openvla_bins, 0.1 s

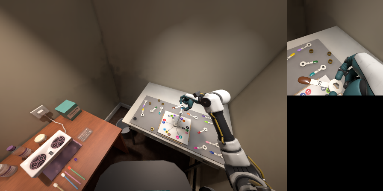R 254 74 642, -40 70 59, -10 -68 73, 13, tips 17 27 107, 18 65 108, 6 45 65, -10 42 58, -22 41 53. Base. Camera 1516, 0 -70 -71

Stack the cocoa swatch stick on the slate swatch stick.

127 134 126 130 118 119 25 128 128 128 128 128 128 128 128 128 128 128 128 128 128 128 128 128 128
